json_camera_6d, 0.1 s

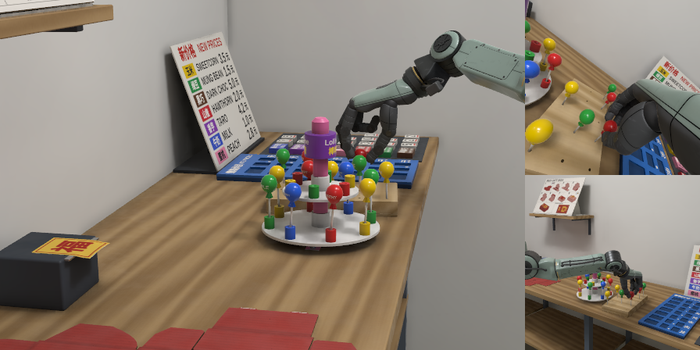R 198 -46 1748, -20 93 30, -94 -27 22, 21, tips 20 36 148, 31 76 150, 8 77 150, -13 49 77. Base. Camera 1324, -2 -97 -24
{"arm": {"position": [0.198, -0.046, 1.748], "rotation": [-0.291, 0.235, -0.927, -0.936, -0.270, 0.225], "gripper": 0.021, "thumb": [0.020, 0.036, 0.148], "index": [0.031, 0.076, 0.150], "middle": [0.008, 0.077, 0.150], "ring": [-0.013, 0.049, 0.077]}, "base": [0.000, 0.000, 0.000]}

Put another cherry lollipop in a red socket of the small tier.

{"arm": {"position": [0.197, -0.057, 1.745], "rotation": [-0.291, 0.235, -0.927, -0.936, -0.271, 0.225], "gripper": 0.006, "thumb": [0.021, 0.051, 0.144], "index": [0.029, 0.069, 0.148], "middle": [0.008, 0.069, 0.147], "ring": [-0.013, 0.049, 0.074]}, "base": [0.000, 0.000, 0.000]}
